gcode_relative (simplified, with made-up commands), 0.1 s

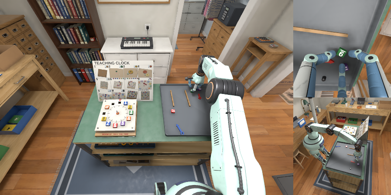R 691 -164 54, 6 -2 -100, 93 -37 7, 39, tips 0 -27 146, 24 14 147, -24 14 146. Base. Head 0 50. Camera 47 210 702, 64 0 -77, 0 -100 0

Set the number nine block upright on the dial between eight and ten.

G91 G1 X-0.1 Y0.4 Z-7.6 A0.0 B0.0 C0.2 S38.9
